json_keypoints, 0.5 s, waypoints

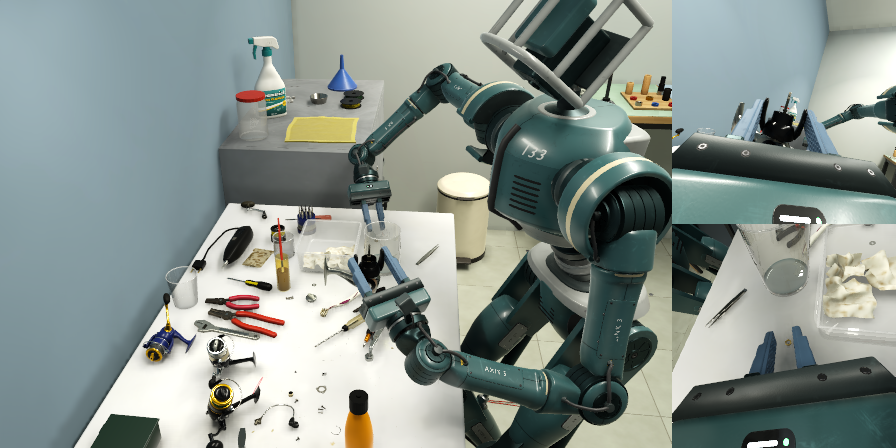R 268 -412 793, 3 77 -64, 100 -5 -1, 24. L 427 71 1010, 22 -87 45, -97 -21 7, 56. Base. Camera 691 967 1609, -19 -85 -49, -97 23 -2
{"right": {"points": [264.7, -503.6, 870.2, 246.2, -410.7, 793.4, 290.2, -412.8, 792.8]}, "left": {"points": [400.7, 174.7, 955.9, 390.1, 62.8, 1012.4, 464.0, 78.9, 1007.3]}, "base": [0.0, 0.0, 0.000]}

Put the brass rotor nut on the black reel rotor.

{"right": {"points": [267.5, -501.8, 861.3, 248.5, -409.3, 784.4, 290.1, -410.5, 783.9]}, "left": {"points": [400.7, 174.6, 956.3, 394.6, 63.7, 1012.5, 459.3, 77.8, 1008.1]}, "base": [0.1, 0.0, 0.000]}
